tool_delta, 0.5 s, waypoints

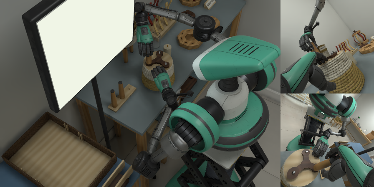R -12 1265 1279, 0 100 -2, 22 -2 -98, 37, tips 15 21 124, 21 73 125, 4 72 125, -13 73 122, -28 75 109. L 54 1391 1206, -17 65 74, 23 76 -61, 78, tips 15 0 124, 21 -93 125, 4 -93 125, -13 -94 121, -28 -95 107. Base. Camera 1506, -3 78 62, 100 4 0

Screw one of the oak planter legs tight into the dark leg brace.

R500499499501501488500t500500500i500499500m500499500l500500500 L498505504498500499486t500500501i500500501m500513500r500500500 B500500500
